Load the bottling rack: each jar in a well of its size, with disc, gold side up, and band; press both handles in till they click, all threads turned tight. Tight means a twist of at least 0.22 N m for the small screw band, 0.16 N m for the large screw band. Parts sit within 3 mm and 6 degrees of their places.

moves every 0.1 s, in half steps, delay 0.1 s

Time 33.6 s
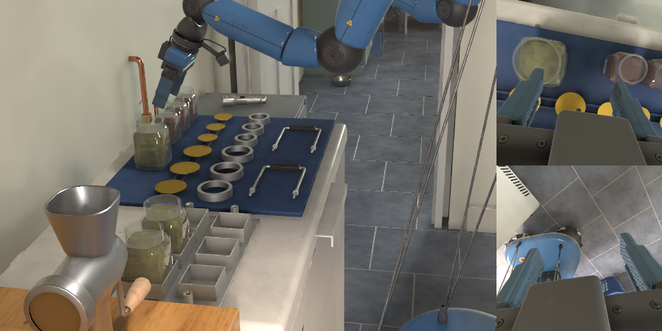C524 R578658781500600500561500580094e624608716 L447640655459591508521501598083e543606619

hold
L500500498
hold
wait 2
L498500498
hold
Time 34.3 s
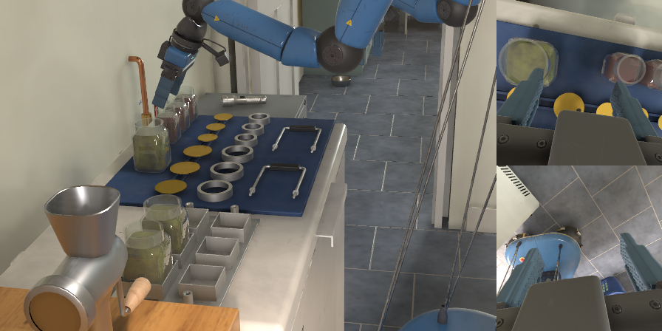C524 R578658781500600500561500580094e624608716 L447640655459591509521500598083e543605619

hold
hold
L501500484500498500500
L502500464
L503500438500496500500
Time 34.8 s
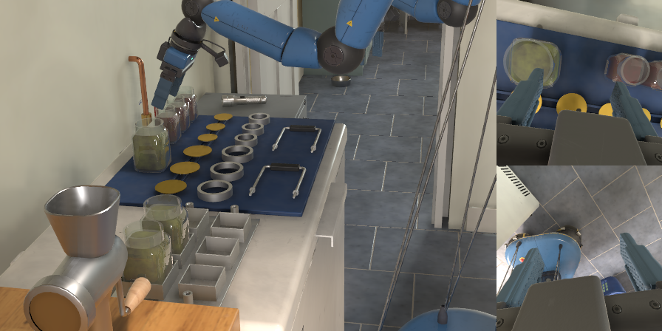C524 R578658781500600500561500580094e624608716 L447640652459591509520500598083e543606618

L502498420500494500500
L502500430500494500500
L503502454500496500500
L499500478
hold
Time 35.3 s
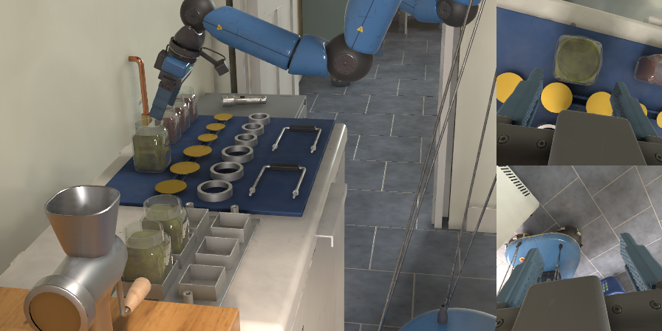C524 R579657781500600500561500580094e624608716 L447640636458591507516499599083e546608612

L500500502
hold
hold
hold
L494512500
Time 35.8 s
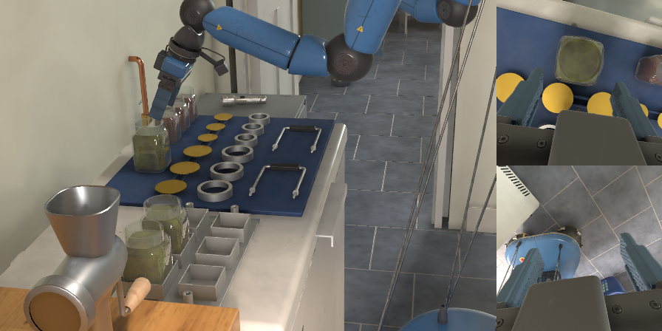C524 R579658781500600500561500580094e624608716 L447640636458591507516500599083e546608612

L488524501500502500500
L482534503500504500500
L480542503
L480544503500502500500
L482542501
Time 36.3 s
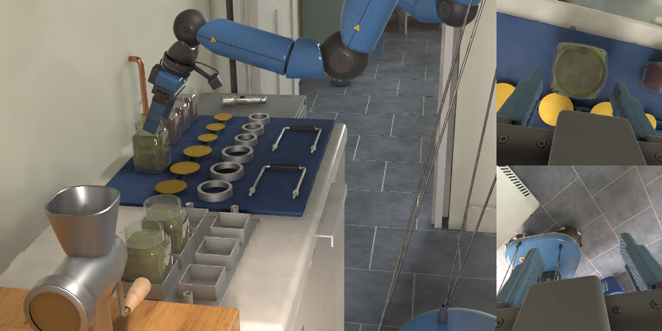C524 R578658781500600500561500580094e624608716 L443649637459591508518500598083e544607612

L484534501
L488524501
L492516502
L496510502
hold
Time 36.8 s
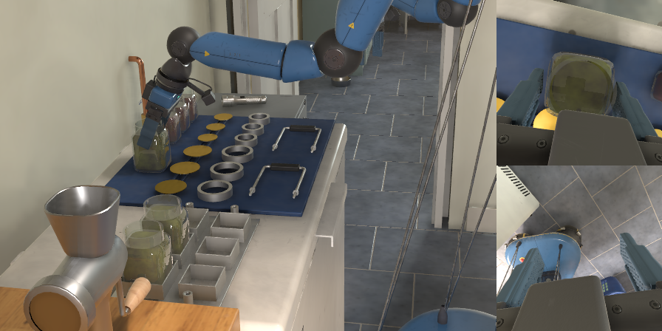C524 R578658781500600500561500580094e624608716 L439657637459591508519500598083e541606613

hold
L500498498500500500479
L500500498
L500502500
hold
hold
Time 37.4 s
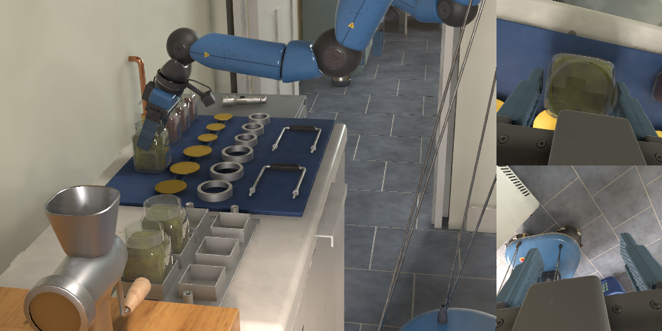C524 R579658781500600500561500580094e624608716 L439657637459591508519500598083e541606613

hold
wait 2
L500486500
L502470498
L503450486
L512442469
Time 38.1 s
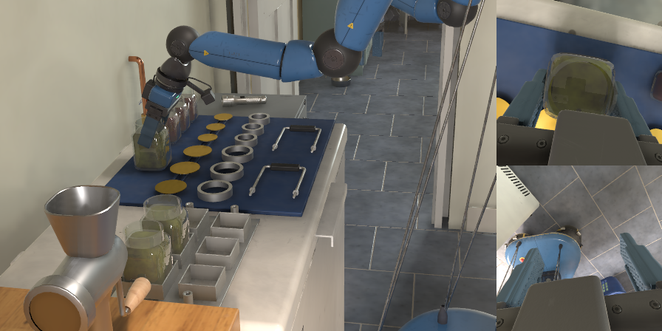C524 R578658781500600500561500580094e624608716 L439655637459591508519500598074e541606613

L524458437
L531480410500502502500
L534492396
L534494394
L536496396
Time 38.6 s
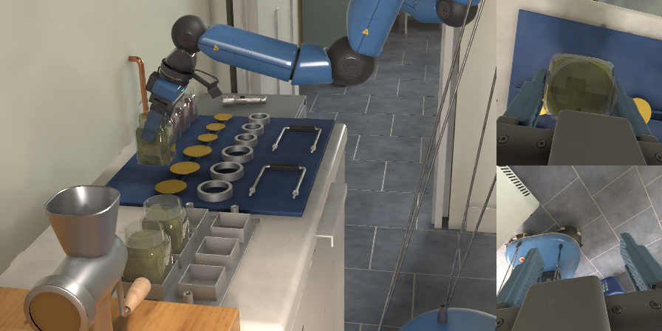C524 R578658781500600500561500580094e624608716 L445647618459591509520500598074e548609606

L536496398
L536494398
L536492398
L536494398
L536496398
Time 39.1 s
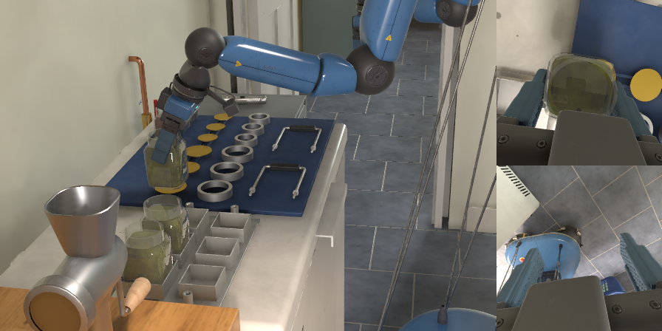C524 R578658781500600500561500580094e624608716 L455647589459591509520500598074e556611599

L531498404
L529500415500502500500
L521502439
L514502465
L507500486498500500500
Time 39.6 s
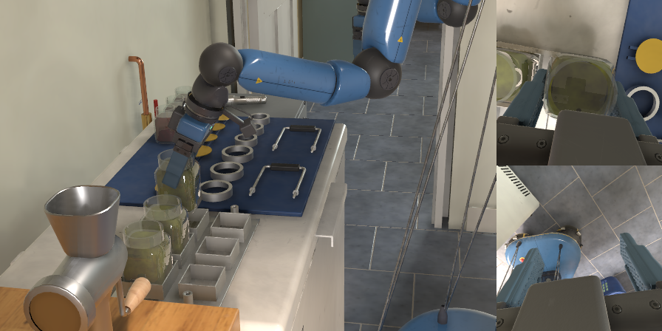C524 R578657781500600500561500580094e624608716 L463648565459591510521499598074e557611594

hold
hold
L502494500500500502500
hold
L502496498
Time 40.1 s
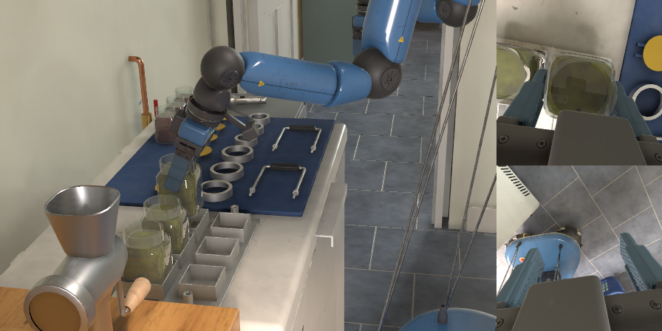C524 R578658781500600500561500580094e624608716 L463649563459591509521500598074e557611594

L502506500
L502516500
L504524502
L502526500
L502524500
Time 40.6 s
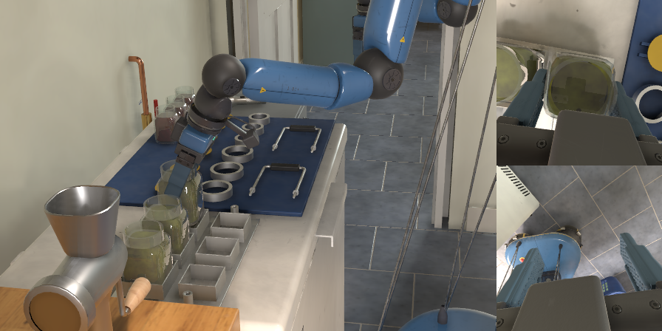C524 R578658781500600500561500580094e624608716 L463653563459591509521500598074e558611594

L504520500
L504512500
L502504500
L502498500
hold
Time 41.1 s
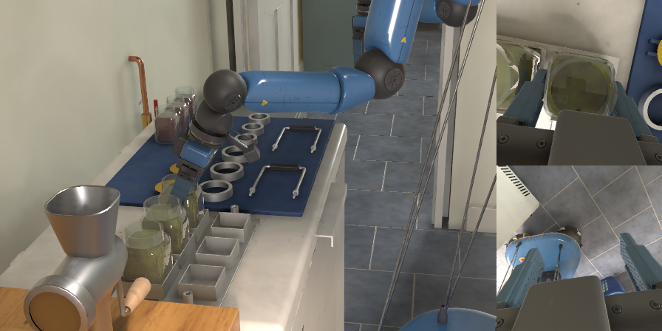C524 R578658781500600500561500580094e624608716 L463659563459591509521500598074e559611594

hold
hold
hold
L504494500
hold
hold
L504498500500500500512
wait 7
